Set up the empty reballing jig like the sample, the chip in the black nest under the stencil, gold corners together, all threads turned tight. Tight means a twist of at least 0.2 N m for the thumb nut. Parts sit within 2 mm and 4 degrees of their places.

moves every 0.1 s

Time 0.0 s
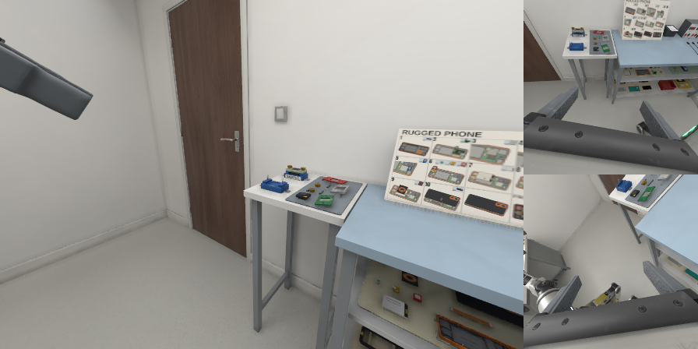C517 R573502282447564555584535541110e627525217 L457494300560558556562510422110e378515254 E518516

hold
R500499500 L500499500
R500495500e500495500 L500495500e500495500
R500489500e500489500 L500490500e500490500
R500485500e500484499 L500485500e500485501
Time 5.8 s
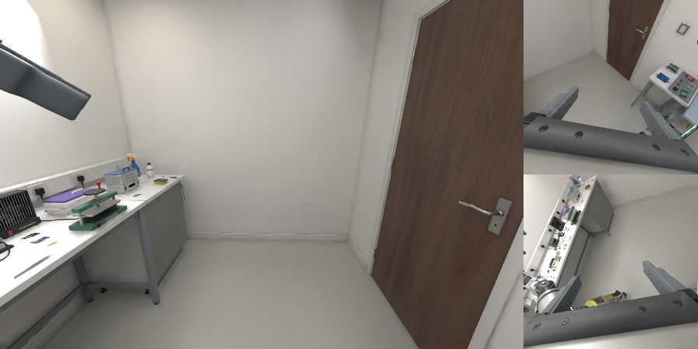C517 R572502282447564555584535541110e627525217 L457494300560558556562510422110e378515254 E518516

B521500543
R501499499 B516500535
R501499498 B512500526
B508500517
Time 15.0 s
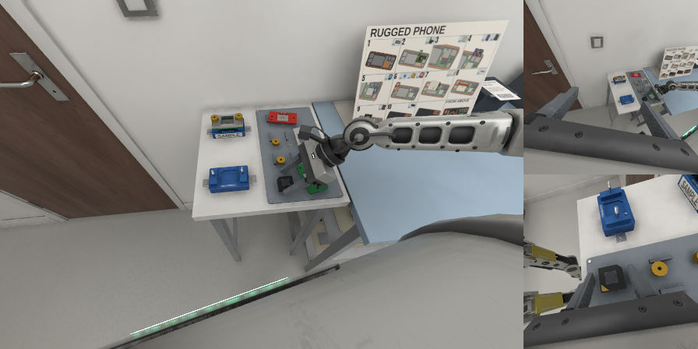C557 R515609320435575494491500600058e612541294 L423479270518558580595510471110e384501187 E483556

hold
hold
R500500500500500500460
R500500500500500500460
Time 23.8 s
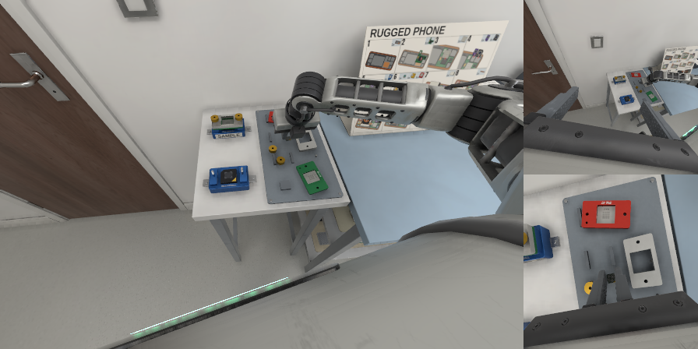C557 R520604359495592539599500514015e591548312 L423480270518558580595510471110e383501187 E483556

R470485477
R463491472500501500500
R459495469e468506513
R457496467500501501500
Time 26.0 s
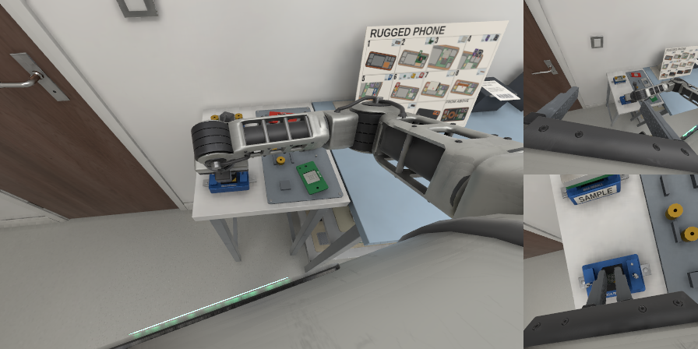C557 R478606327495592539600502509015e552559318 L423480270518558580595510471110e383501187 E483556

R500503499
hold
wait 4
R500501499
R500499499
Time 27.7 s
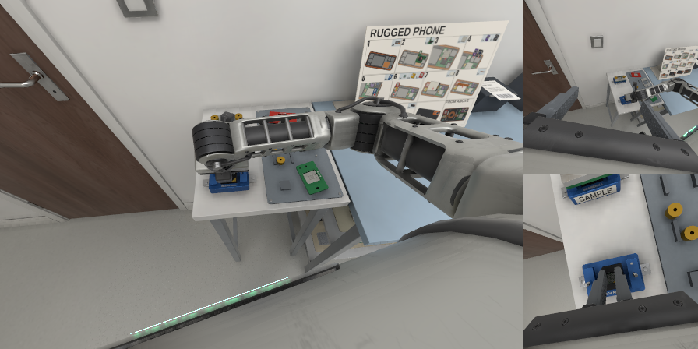C557 R478606327494592539600503509015e552559318 L423480270518558580595510471110e383501187 E483556

R500502500
R500503500
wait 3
R500501500
hold
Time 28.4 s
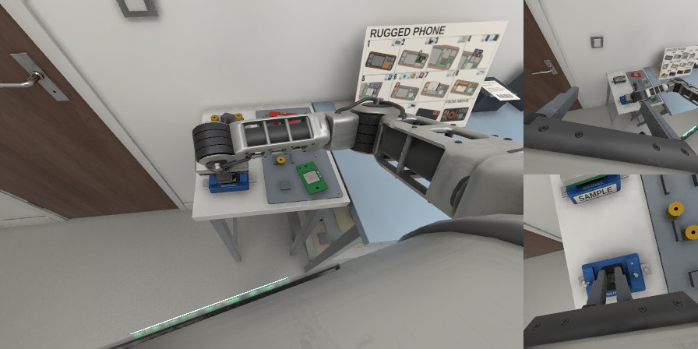C557 R478606327494592539600503509015e552559318 L423480270518558580595510471110e383501187 E483556

hold
R500500500500500500510
R500500500500500500507
hold
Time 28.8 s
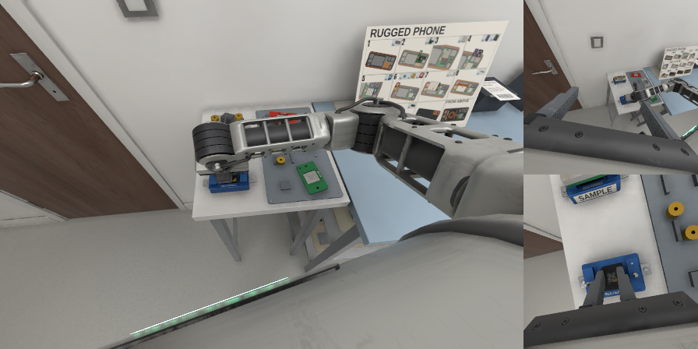C557 R478606327494592539600502509022e552559318 L423480270518558580595510471110e383501187 E483556

hold
R500497500
R500492500
R502484501500498500500
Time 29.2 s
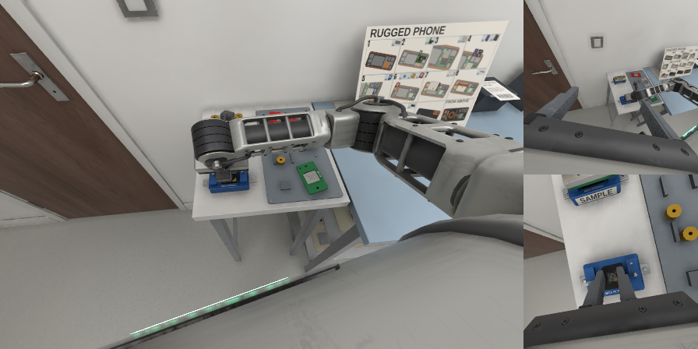C557 R478604327494592539599503510022e552559319 L423480270518558580595510471110e384501187 E483556

R507478501501494500500
R516480501502486501500
R526488501503476501500
R534495502504469502540e562482496
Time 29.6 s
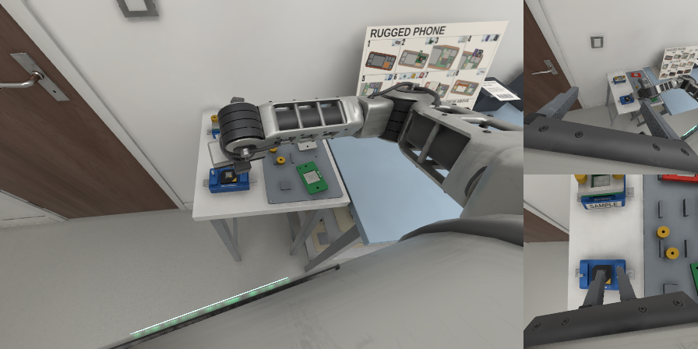C557 R486597327482590539593503536022e563554320 L423480270518558580595510471110e384501187 E483556

R538499502504466502540
R540502501504464503540
R539502500503464503540
R538502499503466503537
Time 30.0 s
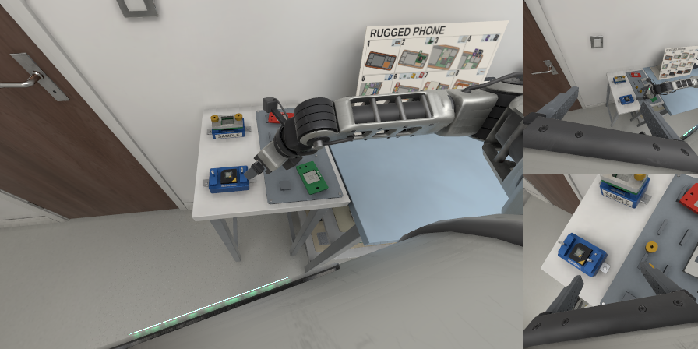C557 R503597327460587528562503578110e594545311 L423480270518558580595510471110e383501187 E483556

R535501499503468504500e549471467
R533501499502470504500
R532500499501472504500
R531501498501473504500
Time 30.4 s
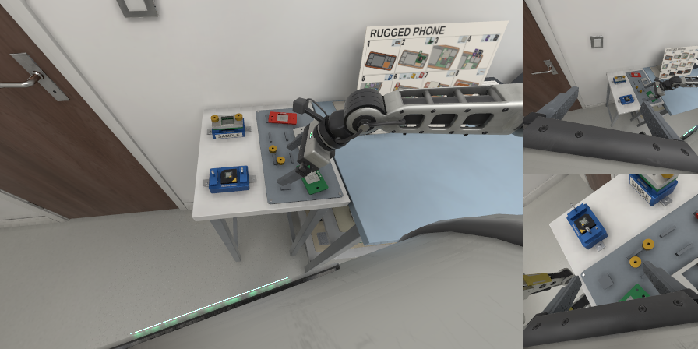C557 R518598327446584510523504597110e611535297 L423480270518558580595510471110e383501187 E483556

R531501499501473504500
R532503498500472504500
R531504497500472504500
R524508497500477504500
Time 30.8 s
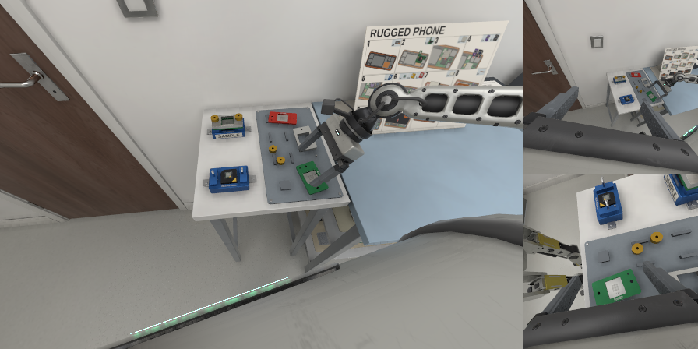C557 R531599326442580488484503599110e616532290 L423480270518558580595510471110e383501187 E483556

R516512497500484503500
R508513498500492501500
R503511500500497500500
R500506500
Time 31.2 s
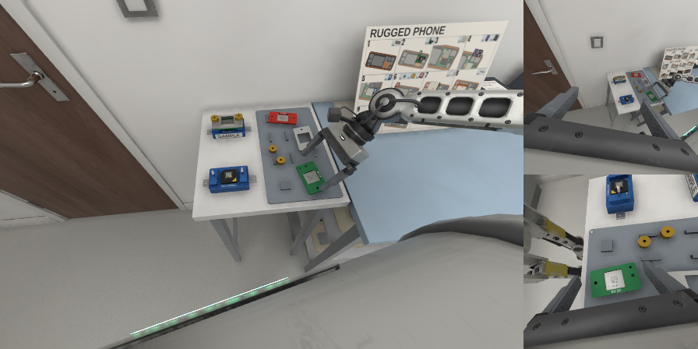C557 R534604325442579481473503596110e616533290 L423480270518558580595510471110e383501187 E483556

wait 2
R500500500
hold
R500503500
R500506500
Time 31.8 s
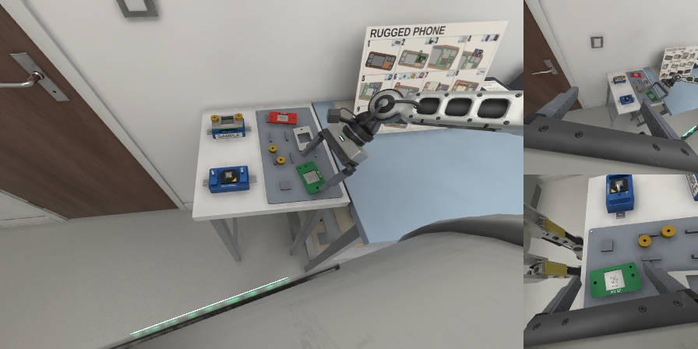C557 R534605325442579481473503596110e616534290 L423480270518558580595510471110e383501187 E483556

R500511500
R501515500
R501513500
R500509500
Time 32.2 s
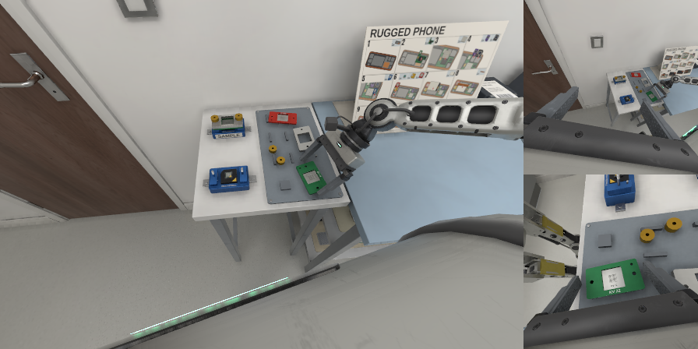C557 R535610325442579481473503596110e615535292 L423480270518558580595510471110e383501187 E483556

hold
hold
R500500500500500500460
R500500500500500500460
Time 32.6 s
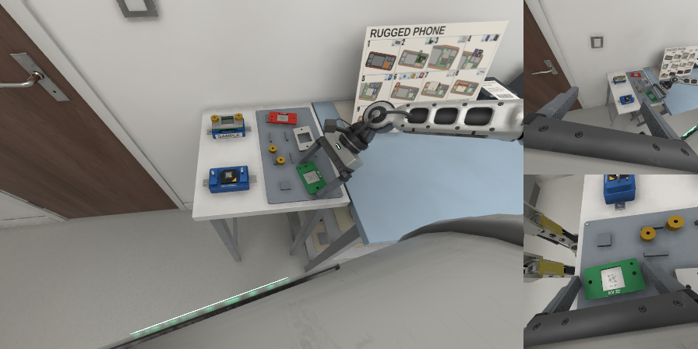C557 R534611325442579481473503596102e614536292 L423480270518558580595510471110e383501187 E483556

R500500500500500500460
R500500500500500500490
R500500500500500500490
R500500500500500500490
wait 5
R500494500
R499486500
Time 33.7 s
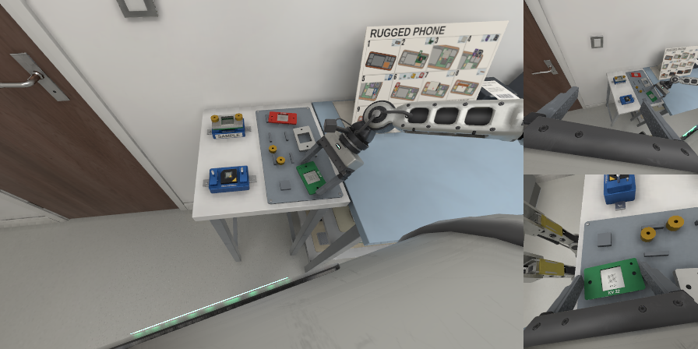C557 R534610325442579481473503596099e615536292 L423480270518558580595510471110e383501187 E483556

R495477501500504501500
R489473501500509501500
R478479501500517501500
R469488501501525502500
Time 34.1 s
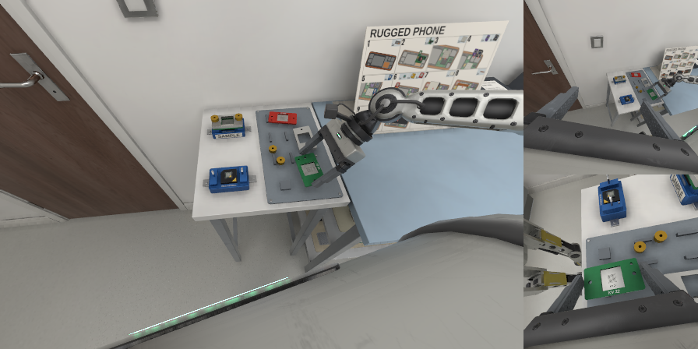C557 R529601326439579490487503599099e616533289 L423480270518558580595510471110e383501187 E483556

R467493501501527502500
R470495501500525502500
R473497501500523502500
R474498501500522502500
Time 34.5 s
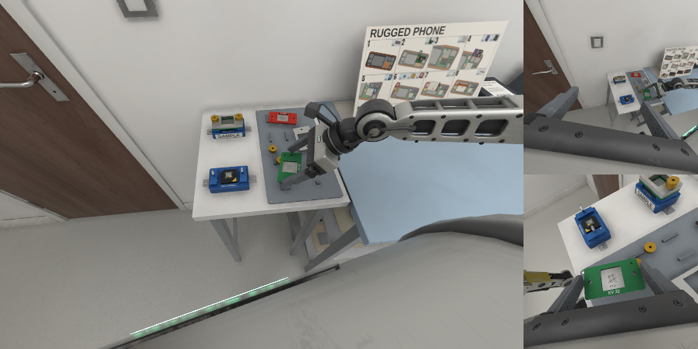C557 R516599326438577514524502597099e614535292 L423480270518558580595510471110e383501187 E483556

R474498501501522502500
R474498502501524502500
R473497503502525502500
R470496503502528502500
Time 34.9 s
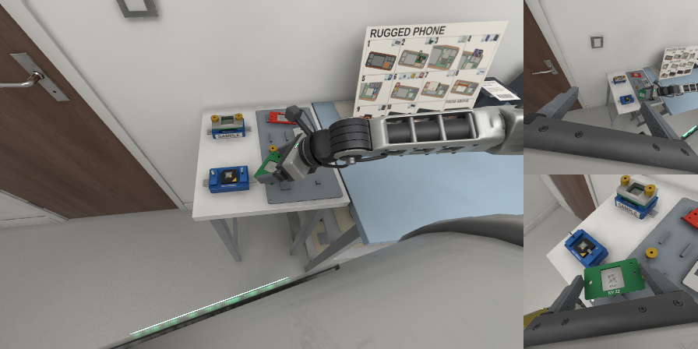C557 R504598327444575536555501584099e606544300 L423480270518558580595510471110e383501187 E483556

R464496503503533502500e442544530
R464495501502533502500e429529536
R471496500502528501500e431504536
R478497501502524500500e438497527
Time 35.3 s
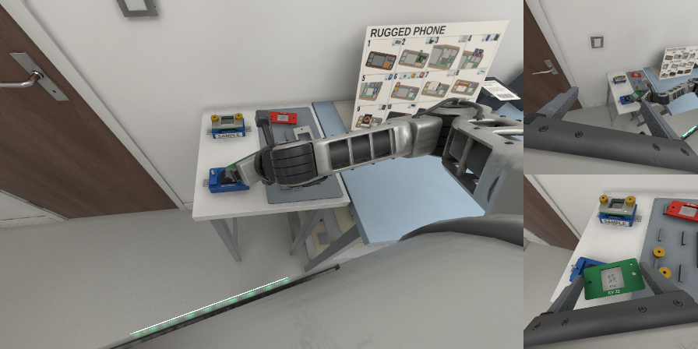C557 R490596327464572559586501551099e579555315 L423480270518558580595510471110e384501187 E483556

R480498501502522500500e443505514
R478500499502522500500e442510506
R475503499502524500500e438506503
R480505498502519500500e451500501
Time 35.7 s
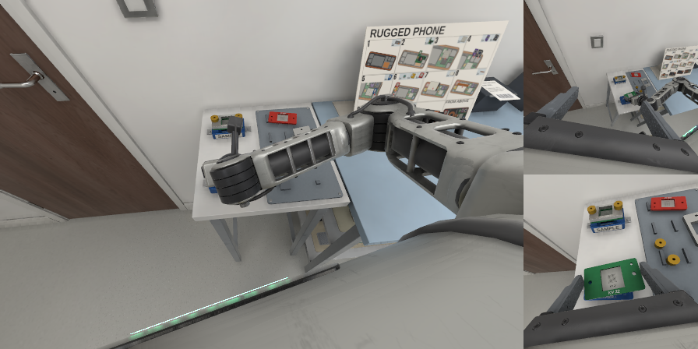C557 R480596327487570570598500519099e553558319 L423480270518558580595510471110e383501187 E483556

R490506499501510500500e474497500
R498505499500504501500e492498500
R500503500
hold
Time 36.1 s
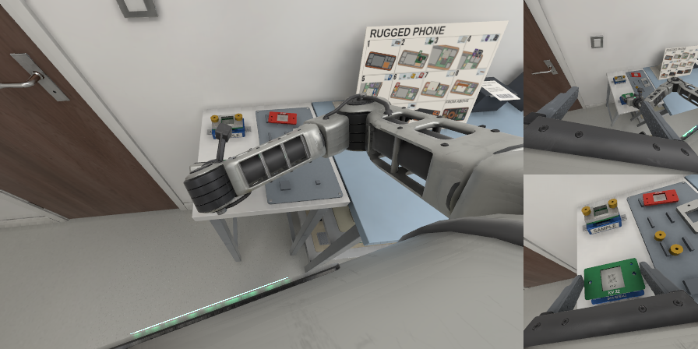C557 R478598327493570572600500509099e546557319 L423480270518558580595510471110e383501187 E483556

hold
hold
R500500499500499500500
R499501499e498494503
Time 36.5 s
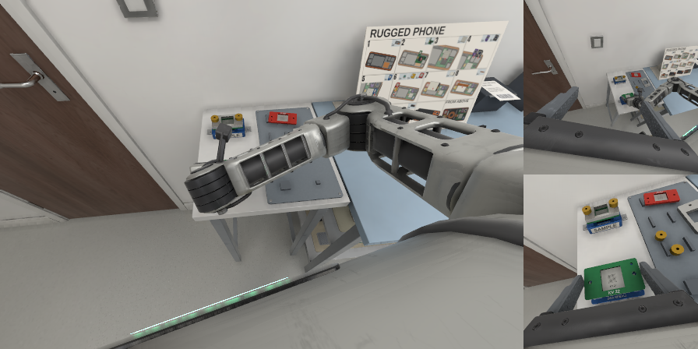C557 R478599327493570571600500510099e546557319 L423480270518558580595510471110e383501187 E483556

R499504500e497492504
R499508500e497495502
R500510500e498497501
R500511500e499497501
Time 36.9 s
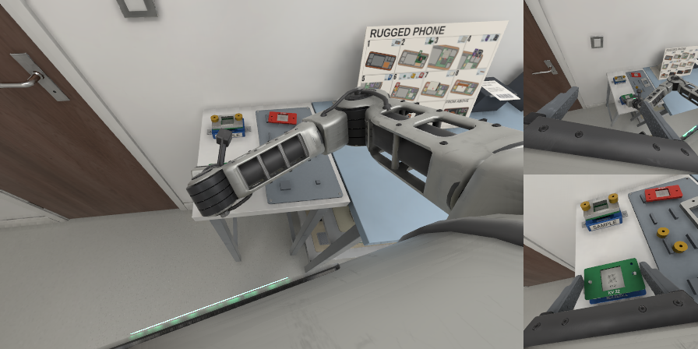C557 R477602327493570572600500510099e545555320 L423480270518558580595510471110e383501187 E483556

R500507500e498495502
R501504500e498494502
R501508500e498495502
R500512500e498498501
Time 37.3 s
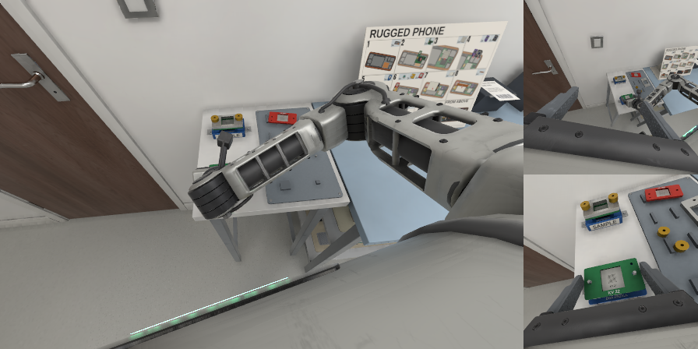C557 R477603327493568573600501510099e544552321 L423480270518558580595510471110e383501188 E483556

R500513500
hold
hold
R500505500e500497501
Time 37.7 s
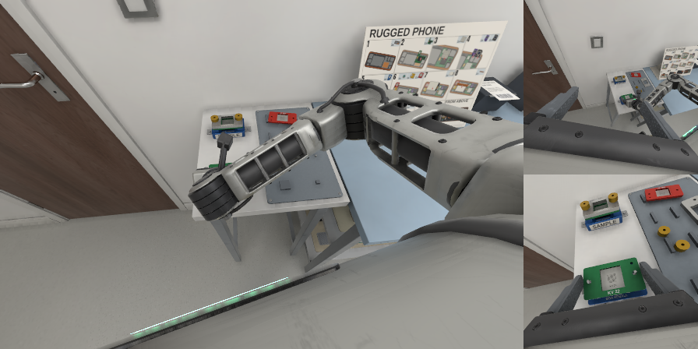C557 R477603327493568573600500509099e543552322 L423480270518558580595510471110e383501188 E483556

R500501500e499492503
R501500500e499491503
Re497492502
R501501500
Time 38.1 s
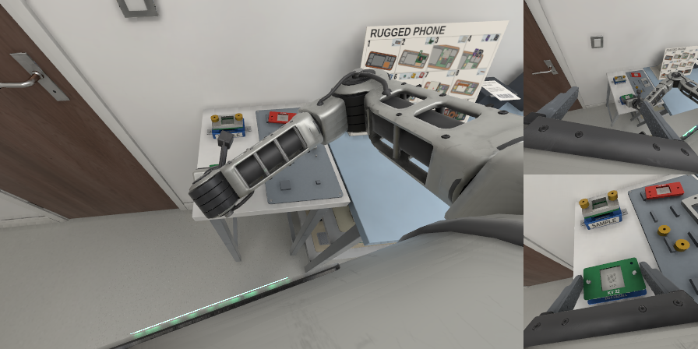C557 R478603327493570571600500510099e543548322 L423480270518558580595510471110e384501187 E483556

R501501500e497492502
Re496490502
R499500500
Re495493501
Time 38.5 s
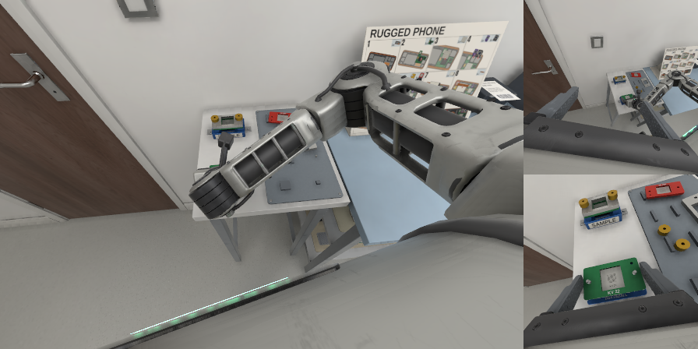C557 R478604327493570571600500510099e541546323 L423480270518558580595510471110e383501187 E483556

R498501500e494491502
R499505500e495494501
R501509500e497497500
R501507500e499499500
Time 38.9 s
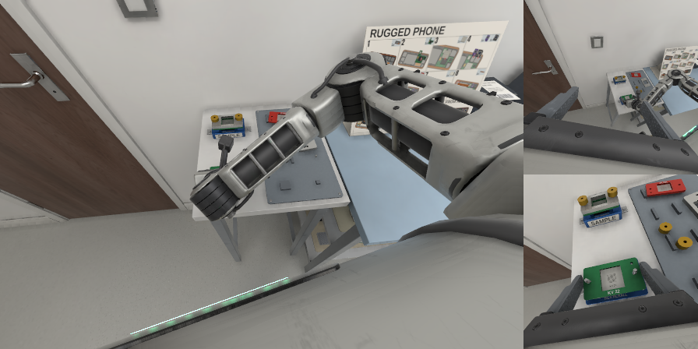C557 R477605327493569572600500510099e539543323 L423480270518558580595510471110e383501187 E483556

hold
hold
hold
R500502500e500497501
R500500500e498491502
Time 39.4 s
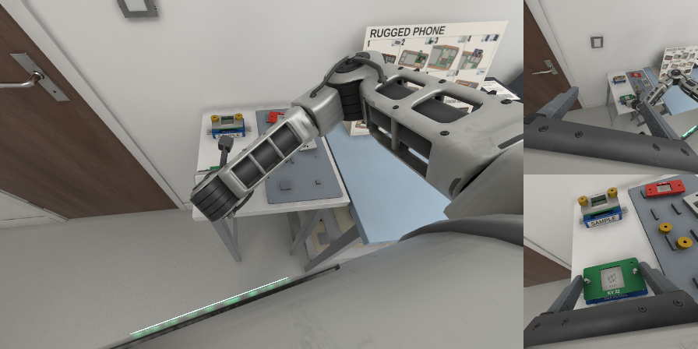C557 R477605327493569572600500510099e538542324 L423480270518558580595510471110e383501187 E483556

R500496500e498489502
R500492500e498488502
R500492500
R500495500
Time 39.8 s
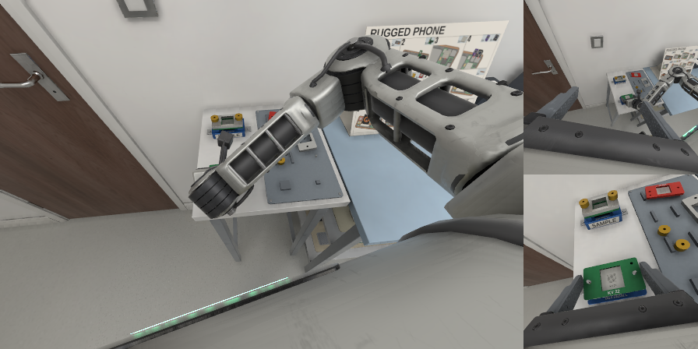C557 R478603327493570571600500510099e538538324 L423480270518558580595510471110e384501187 E483556

hold
hold
hold
R500500500501500500500
hold
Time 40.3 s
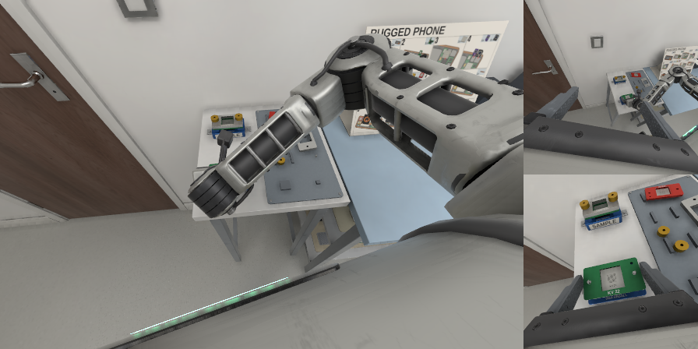C557 R478602327493569572600500510099e537537324 L423480270518558580595510471110e384501187 E483556

R500501500501500501500
R501503500
R500504500
R499503500
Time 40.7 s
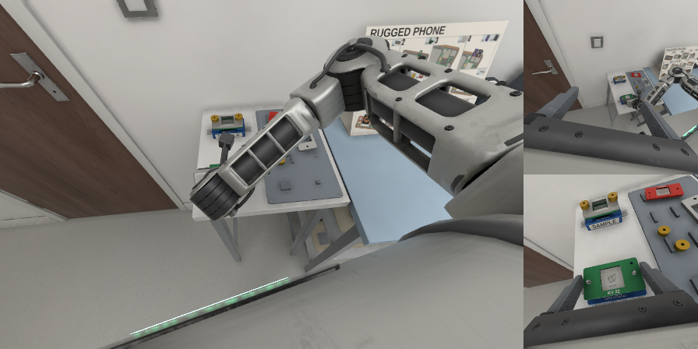C557 R478603327493568573600501510099e537538324 L423480270518558580595510471110e383501187 E483556

R499507499
R500510500500500500500
hold
R501503500
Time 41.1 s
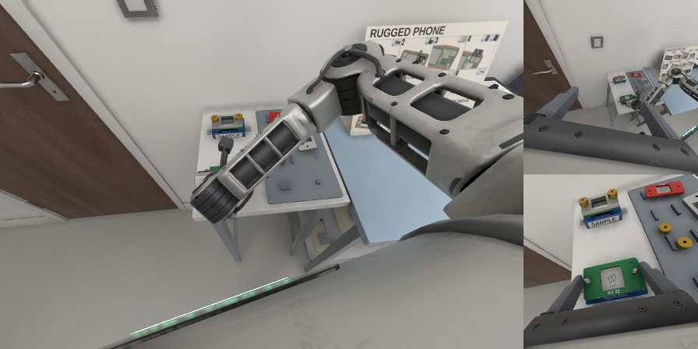C557 R478605327493568573600500509099e537540324 L423480270518558580595510471110e383501187 E483556

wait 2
R501501500
R501499500
R500496500
R500493500
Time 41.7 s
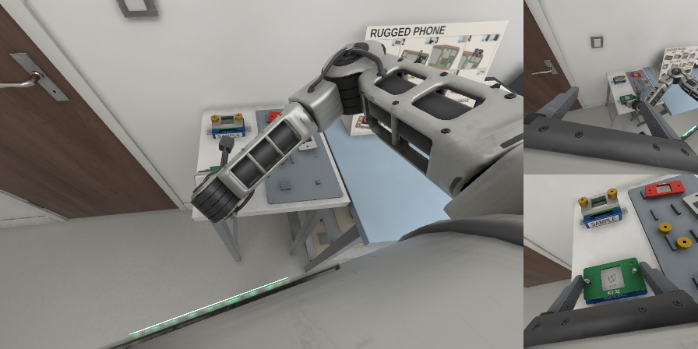C557 R478605327493568573600501510099e537539324 L423480270518558580595510471110e383501187 E483556

R500493500
R500495500
R500497500
hold
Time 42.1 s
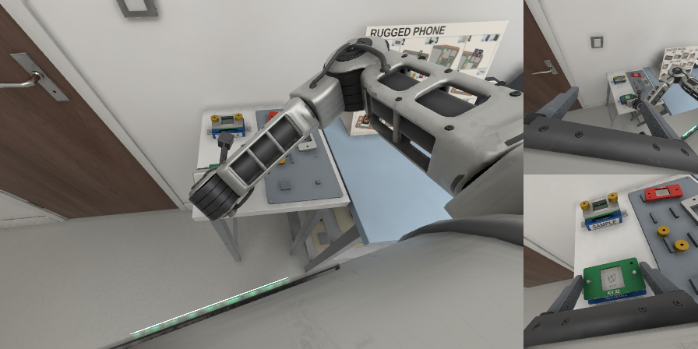C557 R478602327493568573600501510099e537538324 L423480270518558580595510471110e384501187 E483556

hold
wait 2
R500500501500501500500
R500502501
R500503500
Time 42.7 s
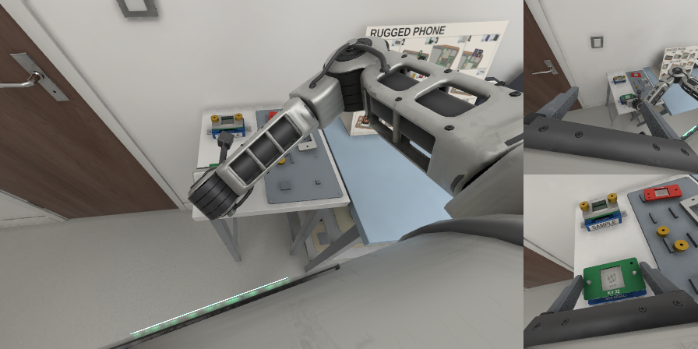C557 R478603327493568573600501509099e537538324 L423480270518558580595510471110e383501187 E483556

R500503500
R499503500
R499507500
R500509500
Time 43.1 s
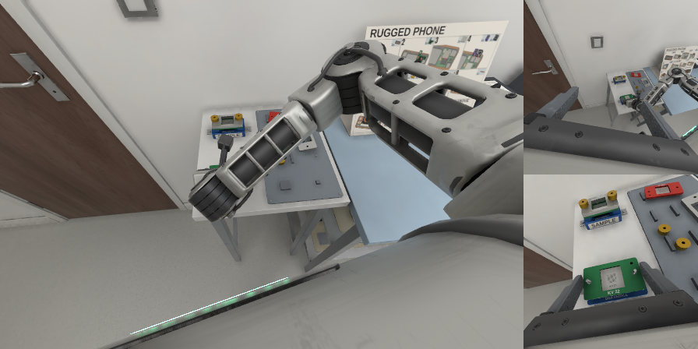C557 R477605327493568573600501509099e537539324 L423480270518558580595510471110e384501187 E483556

hold
hold
hold
R501502500
R501500500
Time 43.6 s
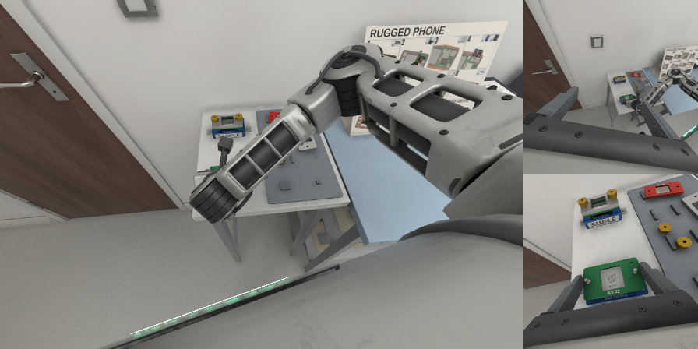C557 R478605327494568573600500509099e537540324 L423480270518558580595510471110e384501187 E483556

R501496500
R500493500
R500493500
R500495500
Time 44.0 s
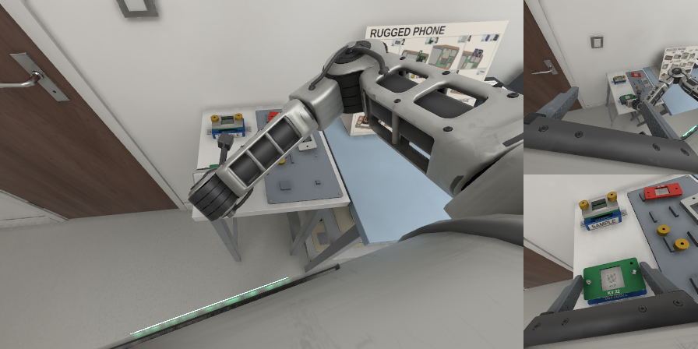C557 R478603327493568573600501509099e537539324 L423480270518558580595510471110e384501187 E483556

R500497500
hold
hold
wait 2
R500502500
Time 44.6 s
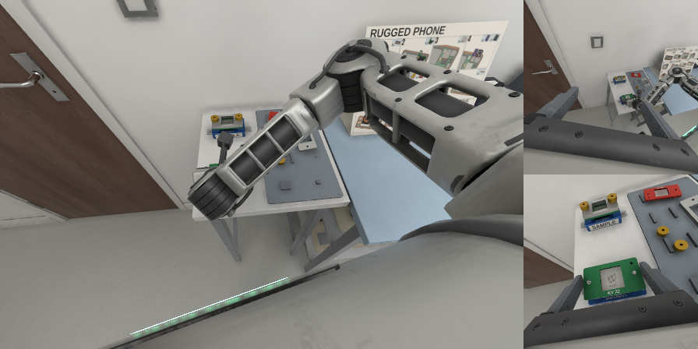C557 R478602327493568573600501509099e537538324 L423480270518558580595510471110e384501187 E483556

R500503500
R499503500
R499503500
R500506500
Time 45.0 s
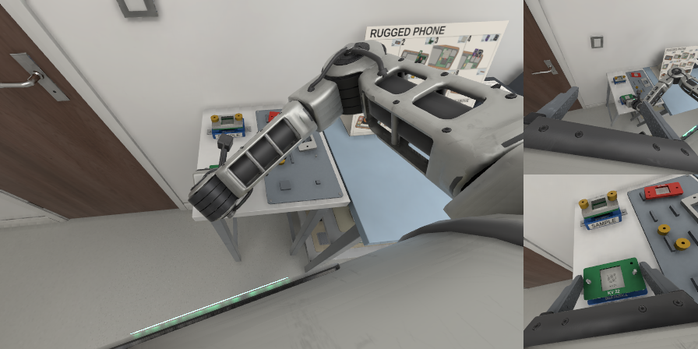C557 R477604327493568573600501509099e537539324 L423480270518558580595510471110e383501187 E483556

R500508500500499500500e498502499
R500506500e499500500
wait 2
R500503500
R500502500499500500511
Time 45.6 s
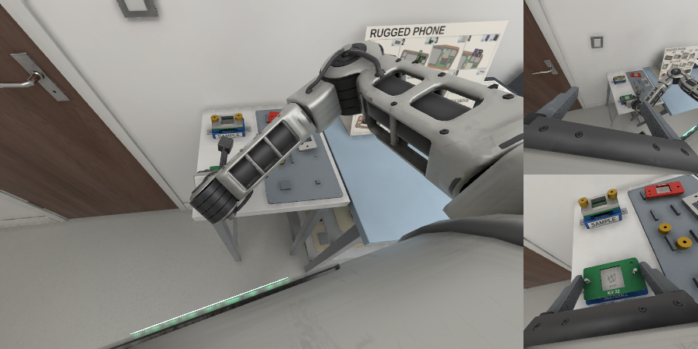C557 R477605327493568573600500509099e536539324 L423480270518558580595510471110e383501187 E483556

hold
hold
hold
hold
hold
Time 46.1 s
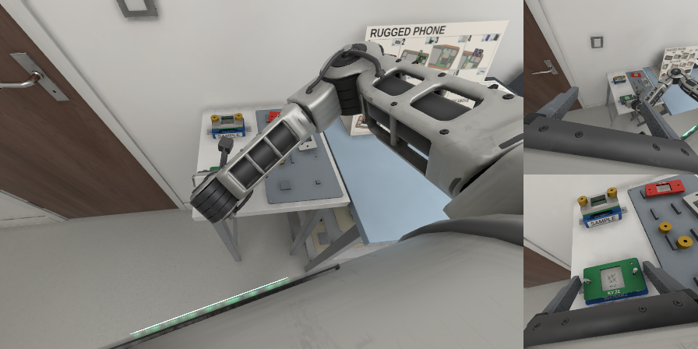C557 R477606327493568573600500509110e536540324 L423480270518558580595510471110e384501187 E483556

R500494500
R501488500
R505481503
R511478508
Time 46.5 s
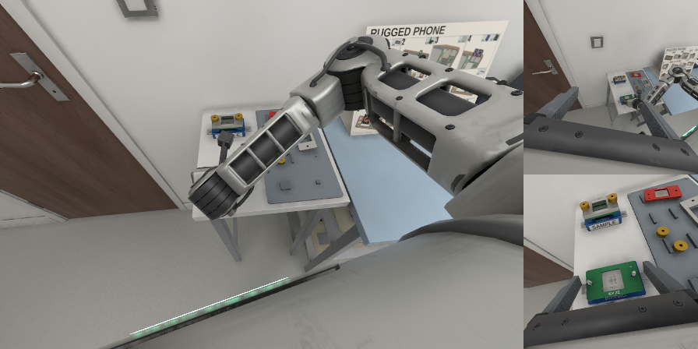C557 R478601327493568573600500509110e538537324 L423480270518558580595510471110e384501187 E483556

R522483515499500498500
R532491522498500497460e537483506
R538498527498500497500e544484504
R541501528498499497500e546485500
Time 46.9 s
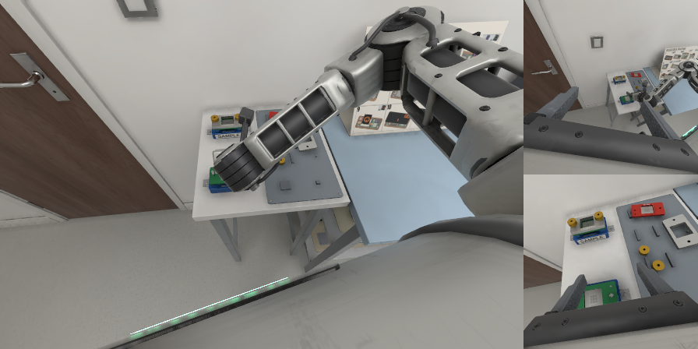C557 R491596336495570571600497509074e553530327 L423480270518558580595510471110e384501187 E483556

R542502528498499497500e547485497
R542501529499500497500
R542502529499500496500
R543501529498500496500
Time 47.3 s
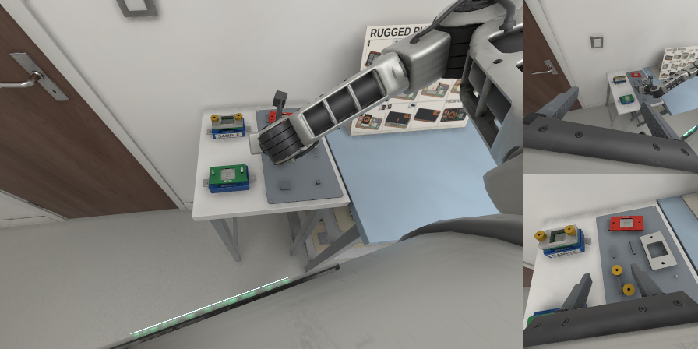C557 R509597348498572569599492511070e573524324 L423480270518558580595510471110e384501187 E483556

R544502530498500496500e542491485
R544502530498500497500e535489484
R540503528499500497500e532495484
R535505524499500497500e527506485
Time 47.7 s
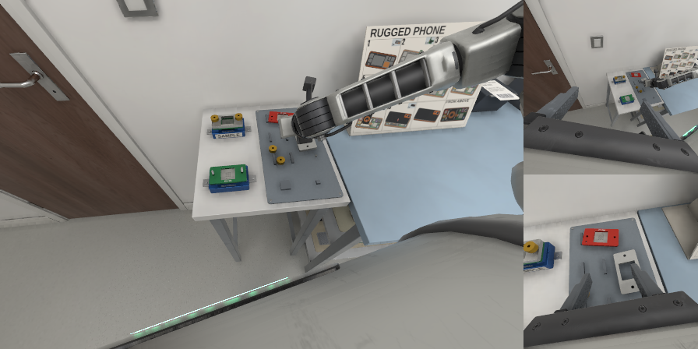C557 R528598361501574567599488511070e589521317 L423479270518558580595510471110e384501187 E483556

R526510517499500498500e519510489
R516513510499500499500
R507513505500500499500
R502510501
